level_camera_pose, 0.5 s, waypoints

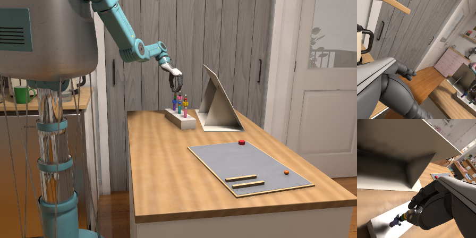R -12 307 1673, 0 100 1, 76 1 -65, 6, tips 14 37 124, 24 58 125, 6 57 125. L -676 164 1769, 85 37 -38, -36 -12 -93, 96, tips 15 12 123, 21 -106 124, 4 -106 125. Base. Camera 463, 0 27 96, 100 -2 0
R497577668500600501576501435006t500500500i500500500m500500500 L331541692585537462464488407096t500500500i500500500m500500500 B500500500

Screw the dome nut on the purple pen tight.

R496577669500600500542500409000t501507498i500497499m500498499
